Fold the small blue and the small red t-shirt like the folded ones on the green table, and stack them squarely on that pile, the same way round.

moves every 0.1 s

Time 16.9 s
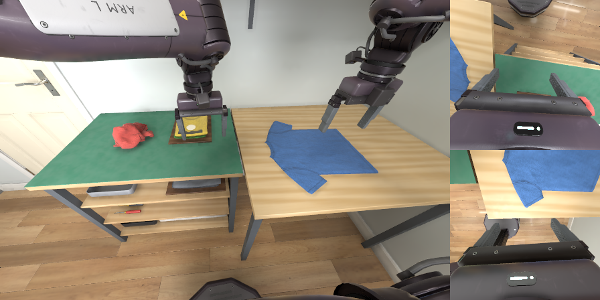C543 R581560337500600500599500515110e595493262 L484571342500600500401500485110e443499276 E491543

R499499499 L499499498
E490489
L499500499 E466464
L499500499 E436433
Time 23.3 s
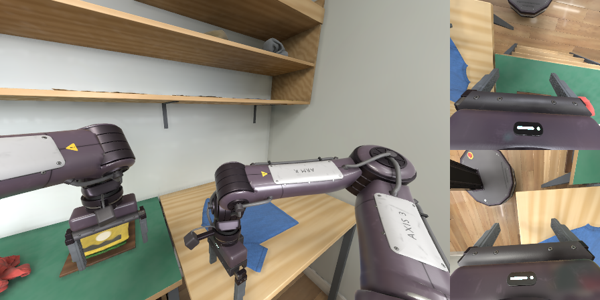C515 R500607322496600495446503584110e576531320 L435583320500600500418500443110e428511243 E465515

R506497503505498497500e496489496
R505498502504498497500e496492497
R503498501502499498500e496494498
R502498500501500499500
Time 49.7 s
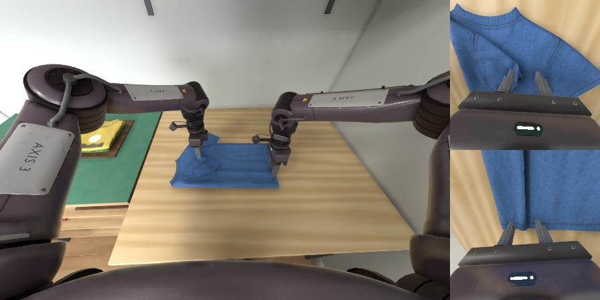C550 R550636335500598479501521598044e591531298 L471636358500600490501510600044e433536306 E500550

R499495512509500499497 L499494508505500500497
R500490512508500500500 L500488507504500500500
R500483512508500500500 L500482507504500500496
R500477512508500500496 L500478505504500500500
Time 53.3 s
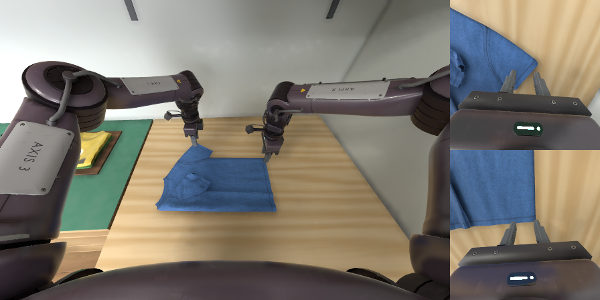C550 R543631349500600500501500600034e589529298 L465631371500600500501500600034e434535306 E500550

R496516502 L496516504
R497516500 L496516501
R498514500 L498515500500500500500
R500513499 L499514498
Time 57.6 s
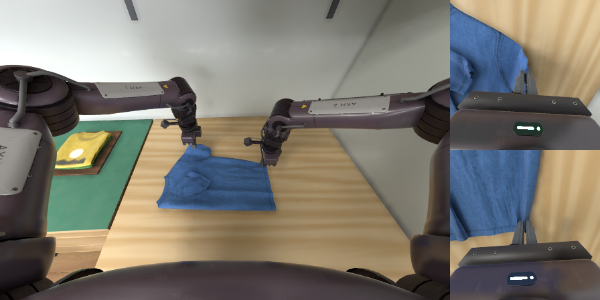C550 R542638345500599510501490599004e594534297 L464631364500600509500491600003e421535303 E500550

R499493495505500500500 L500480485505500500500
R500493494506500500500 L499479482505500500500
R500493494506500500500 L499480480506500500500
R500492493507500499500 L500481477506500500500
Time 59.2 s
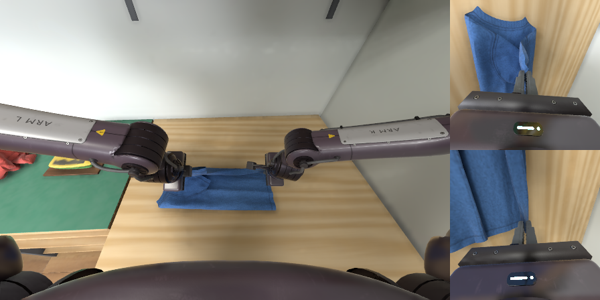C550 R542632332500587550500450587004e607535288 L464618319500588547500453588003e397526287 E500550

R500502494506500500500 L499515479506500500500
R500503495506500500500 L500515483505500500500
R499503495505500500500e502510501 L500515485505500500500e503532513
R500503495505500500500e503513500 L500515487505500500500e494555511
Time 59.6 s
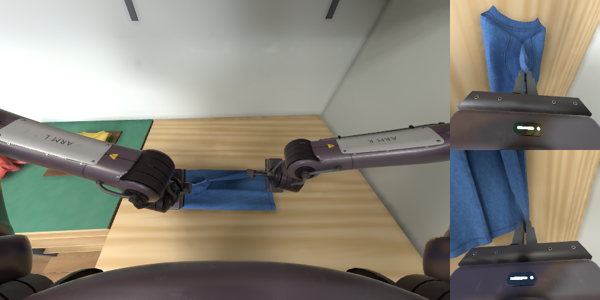C550 R542634331500583556500444583004e607538288 L464624313500585553500447585003e400533292 E500550

R500503497505500500500e504513499 L499516490505500500500e498547509
R499503497505500500500e502510500 L500515491505500500500e510521511
R500504496505500500500e501507501 L501514492504500500500e518504513
R501503497504500500500e502508501 L500513493504500500500e518500513
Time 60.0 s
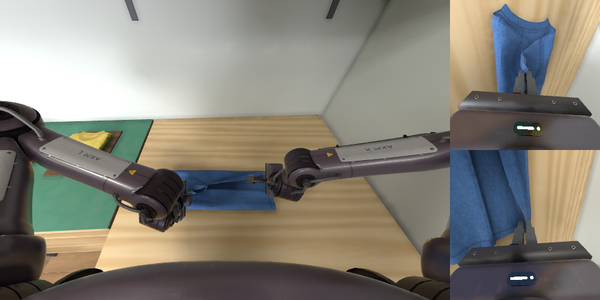C550 R542636329500578562500438578004e609542288 L464632309500580559500441580003e403545297 E500550

R500503498503500500500e503509498 L500512495504500500500e517501510
R500501499503500500500e504507499 L500508497e511502508
L500503498e503500502
hold
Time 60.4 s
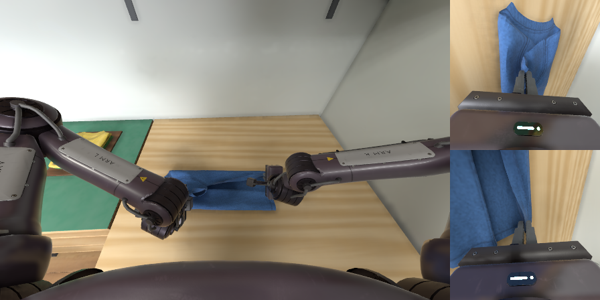C550 R542636329500576565501435576004e610545287 L464635308500579562500438579003e408546300 E500550

R499499499
hold
hold
R500499499500500500510 L500499499500500500510
R500499499500500500509
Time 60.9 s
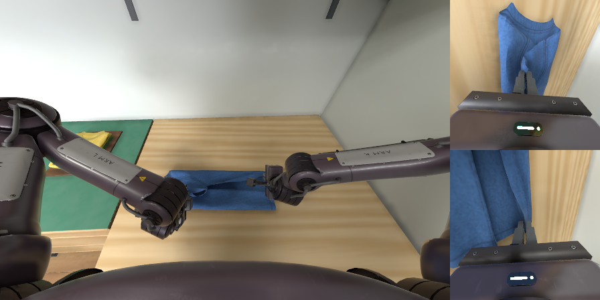C550 R542636329500576564501436576004e610545287 L464635308500579561500439579003e408546300 E500550

hold
hold
hold
hold
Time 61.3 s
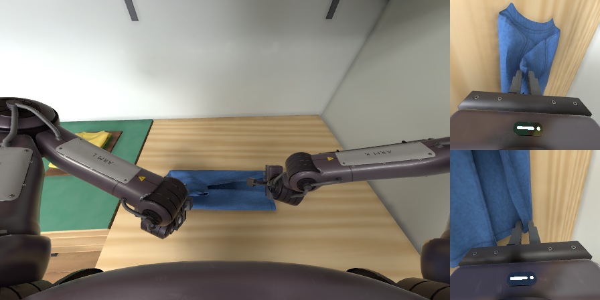C550 R542636329500576564501436576013e610545287 L464635308501579561500439579013e408546299 E500550

R499500499499500500531 L500500498500500500531
R499500497494500500500 L500500496495500501500e493490494
R499500494488500500500 L500499493488500501500e486479489
R499499493486500500500 L501498492485500500500e482482486
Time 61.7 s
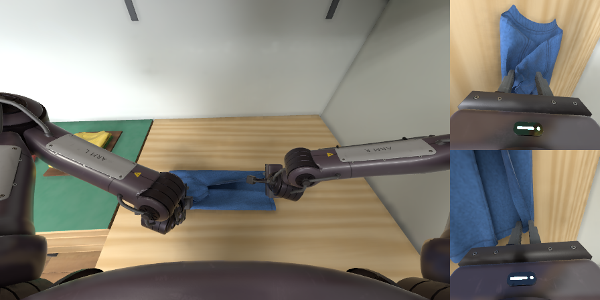C550 R542637328500582557500443582021e609544287 L463635307500584554501446584044e405541297 E500550

R500498492485500500500 L501499492485500499500e480491485
R500498492485500500500 L500499492485500500500
R500499492485500500500 L500498492485500500500
R499500490488500500500 L500499491488500500500
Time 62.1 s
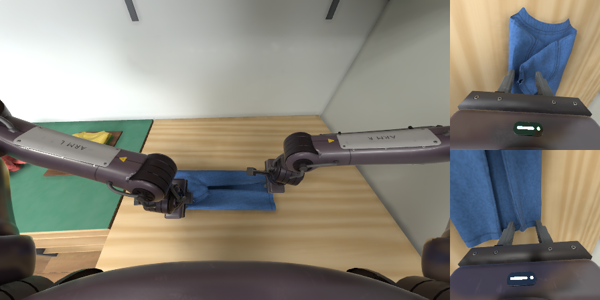C550 R542637325500593537500463593044e609541288 L464635304500594534500466594044e399538292 E500550

R499500488491500500500 L499500490491500500500
R499501487492500500500 L499500489492500500500
R500501486492500500500 L500500488492500500500
R500501485491500500500 L500500489491500500500
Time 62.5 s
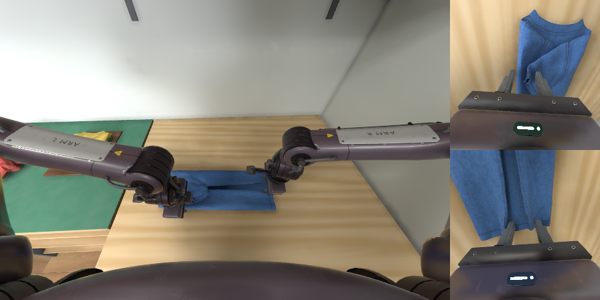C550 R542637320500597524500476597044e608541289 L464635299500598521501479598044e397538291 E500550

R500501485490500500500 L500500490491500500500
R500499486491500500497 L501498491492500500500
R501496486492500500500 L502495493493500500497
R502490487494500500496 L504489495495500500500
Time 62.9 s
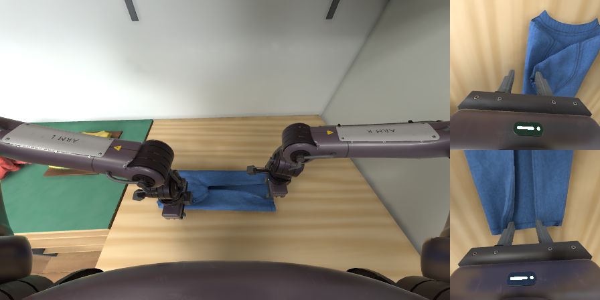C550 R542637314500599510501490599044e608540288 L464634296500600508501492600044e396538290 E500550

R502483488495500500504 L507482496496500500495e506486501
R502476489496500500500e500479494 L510475497497500500500e511475501
R502471490496500500500e499473492 L512471498497500500500e512472499
R503470491496500500500e499474491 L512471498497500500500e509478498
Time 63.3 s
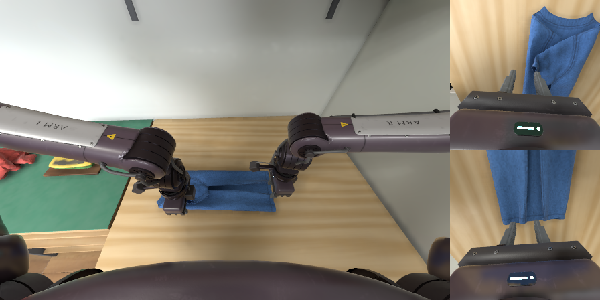C550 R543627309500600504500496600038e609532285 L468624295500600503501497600039e400528290 E500550

R503472492496500500500e500478490 L510473498497500500500e508480497
R501482495 L506483499e506485497
R500494498
L500500500
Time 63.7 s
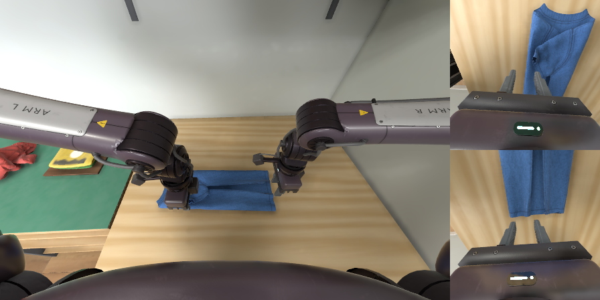C550 R544619307500600500500500600038e609526283 L471616295500600500501500600039e402522289 E500550

hold
hold
hold
R500498499 L500498498
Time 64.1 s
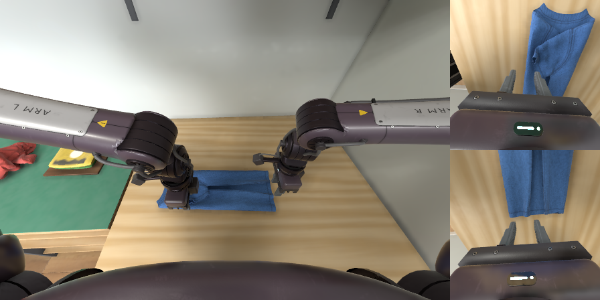C550 R544619307500600500500500600038e609527282 L471617295500600500501500600039e402522289 E500550

R500493499e499493501 L500493499e501495501
R500486499e498485502 L500486499e501487501
R499479499e499480502 L500480499e501480501
R499475499e499478501 L500475499e500477500
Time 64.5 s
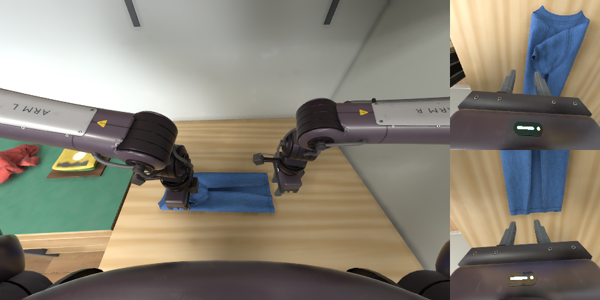C550 R544619307500600500500500600038e609526282 L471616295500600500501500600039e402522289 E500550

R500472499e499476500 L500472499e499476499
R500474499e499477500 L499474499e500477499
R500477499e499478501 L499477499e500478500
R500478498e499479501 L500478499e501479501
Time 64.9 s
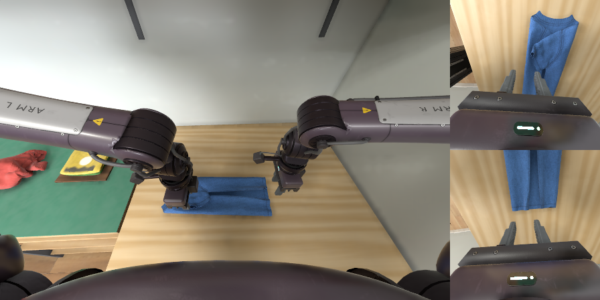C550 R544617307500600500500500600038e609526282 L471615295500600500501500600039e402521288 E500550

R500479499e499479501 L500479499e501480501
R500479499e498479502 L500479499e501480501
R499479499e498479502 L500479499e501479501
R499482498e498480503 L500482499e501481502
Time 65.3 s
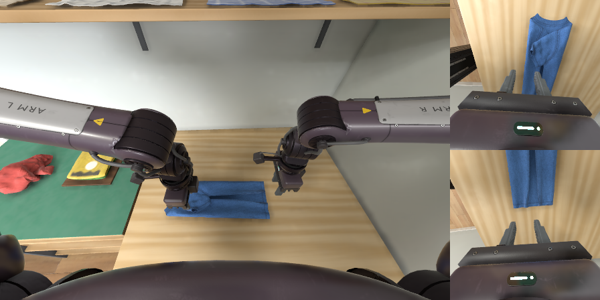C550 R544618307500600500500500600038e609526282 L471615295500600500501500600039e402521289 E500550

R500488498e498485503 L499488499e501486503
hold
L500499499
hold
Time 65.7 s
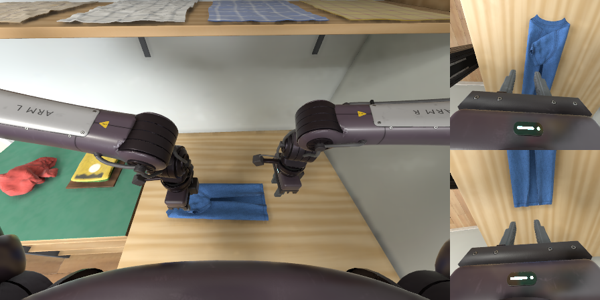C550 R544620307500600500500500600038e609527283 L471617295500600500501500600039e402523289 E500550

hold
hold
B499501498
B496504489
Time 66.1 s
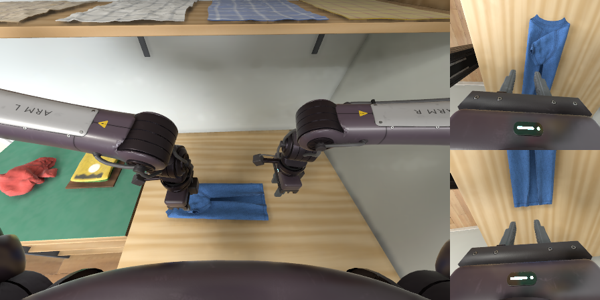C550 R544619307500600500500500600038e609527283 L471617295500600500501500600039e402522289 E500550

B491509473
R499498498 B486515457
B482519444
B479522437
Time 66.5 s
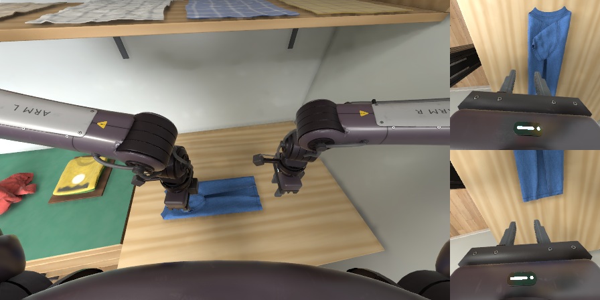C550 R544619307500600500500500600038e609526281 L471617294500600500501500600039e402522288 E500550

B479522437
B481520442
B485516452
B489512466
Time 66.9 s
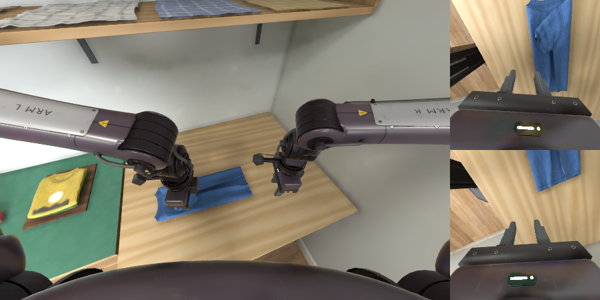C550 R544619308500600500500500600038e609527283 L471617296500600500500500600039e402523290 E500550

B495506483
hold
hold
hold
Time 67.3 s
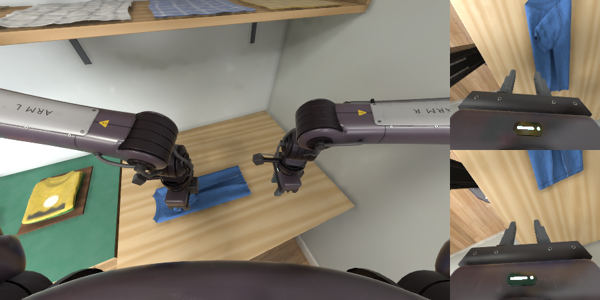C550 R544619307500600500500500600038e609527282 L471617295500600500501500600039e402523289 E500550

hold
hold
hold
hold
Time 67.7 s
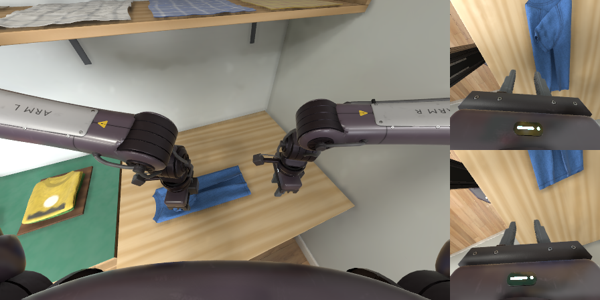C550 R544619307500600500500500600038e609527283 L471617295500600500501500600039e402522289 E500550

hold
hold
R498501499501503500500 L501501506500503500500
R496503499501505501500 L503502514500505500500
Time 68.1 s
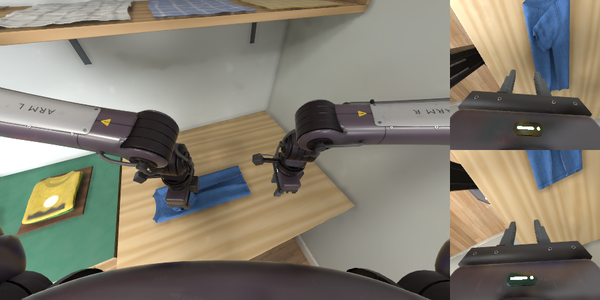C550 R543620307500600501503499600038e609527283 L472617297500600500504500600039e402523290 E500550

R494506500501507501500 L504503519500507500500
R494507501501508501500 L505504522500509500497
R493507502502509501500 L506505525500510500500
R492508502502511502500 L507506527501510500500
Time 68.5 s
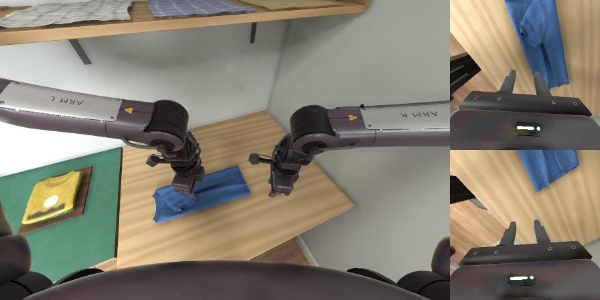C550 R540623308498600503516497599038e608528285 L474620308500600499517501599039e406524292 E500550

R492510502502512502500 L508508529501511500500e516501510
R492511502503512502497 L509509530501513500500e519502511
R491512503503513502500 L511510531500514500500e520503512
R491513504503514502500 L512512531500514500500e522503512
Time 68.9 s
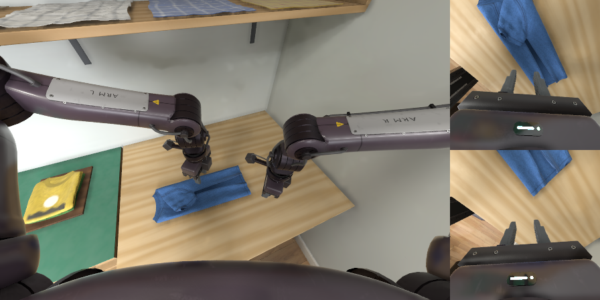C550 R537628310496600507533495594038e606531288 L478623320500600499534501594036e414525297 E500550

R490514506503515502500 L515513530501515500500
R491515506502515502500 L517514528501515500497
R492516507502516502500 L519515525501516500500
R492516508503516502500 L521516523501516500500
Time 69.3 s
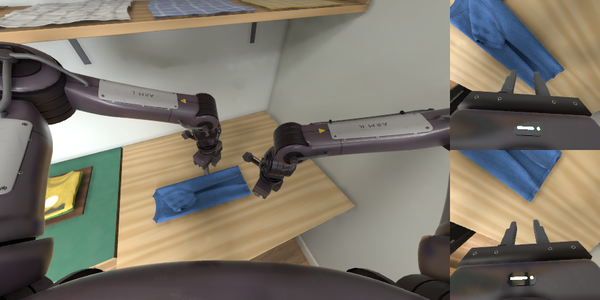C550 R533635313496599511555493583035e602536292 L485630333499600500555501584036e426527302 E500550

R491516511503516503500e489509510 L525517522501516500500
R491516513502516504500 L528518522502516501500
R490516514501515504500 L531519523503516501500
R490516515501515503500 L532520523503515501500
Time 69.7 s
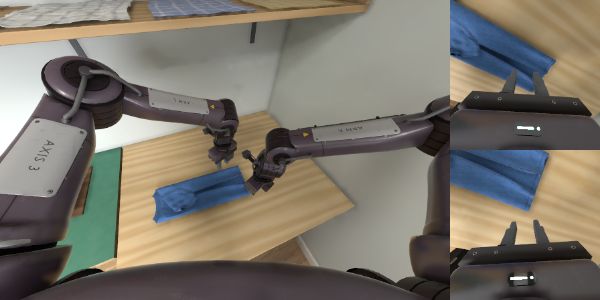C550 R529642319494599515573494568035e598541296 L497639344498600502574500567033e443533306 E500550

R490515515501515503500 L530521521502514501500
R491516514502514503500 L527521518502514501500
R492517512502513503500 L523521515503514500500e532527498
R493517510501513503500 L519521512503513500500e525533497
